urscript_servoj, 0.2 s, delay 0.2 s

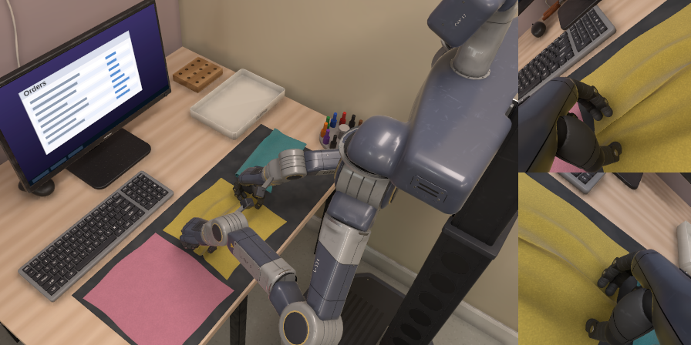R joints -51 16 4 75 -27 -65 52, 434 91 737, -1 5 -100, 100 4 -1, 41, tips 15 17 124, 23 74 125, 6 70 124, -10 40 59, -21 40 54. L joints 97 41 -116 96 24 -42 26, 434 291 737, 1 -5 -100, -100 -2 -1, 36, tips 16 -22 124, 23 -71 125, 6 -75 124, -10 -40 61, -21 -39 55. Torso joints 589. Base. Camera -96 795 1843, 39 -54 -74, -79 -62 4
servoj([-0.8866, 0.2851, 0.0617, 1.3119, -0.4709, -1.1294, 0.9067]) # right
rq_move(147) # right
set_thumb([0.015, 0.017, 0.124]) # right
set_index([0.023, 0.074, 0.125]) # right
set_middle([0.006, 0.070, 0.124]) # right
set_ring([-0.010, 0.040, 0.059]) # right
set_little([-0.021, 0.040, 0.054]) # right
servoj([1.6879, 0.7238, -2.0235, 1.6732, 0.4246, -0.7307, 0.4621]) # left
rq_move(160) # left
set_thumb([0.016, -0.022, 0.124]) # left
set_index([0.023, -0.071, 0.125]) # left
set_middle([0.006, -0.075, 0.124]) # left
set_ring([-0.010, -0.040, 0.061]) # left
set_little([-0.021, -0.039, 0.055]) # left
set_torso([0.589])
set_base([0.000, 0.000, 0.0000])

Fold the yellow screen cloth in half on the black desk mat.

servoj([-0.8860, 0.2834, 0.0615, 1.3038, -0.4785, -1.1205, 0.9130]) # right
rq_move(107) # right
set_thumb([0.015, 0.011, 0.124]) # right
set_index([0.024, 0.082, 0.125]) # right
set_middle([0.006, 0.084, 0.125]) # right
set_ring([-0.010, 0.040, 0.063]) # right
set_little([-0.021, 0.039, 0.057]) # right
servoj([1.6877, 0.7215, -2.0236, 1.6686, 0.4223, -0.7243, 0.4615]) # left
rq_move(107) # left
set_thumb([0.014, -0.010, 0.124]) # left
set_index([0.023, -0.081, 0.125]) # left
set_middle([0.006, -0.083, 0.125]) # left
set_ring([-0.010, -0.040, 0.066]) # left
set_little([-0.021, -0.039, 0.058]) # left
set_base([0.000, 0.000, -0.0001])
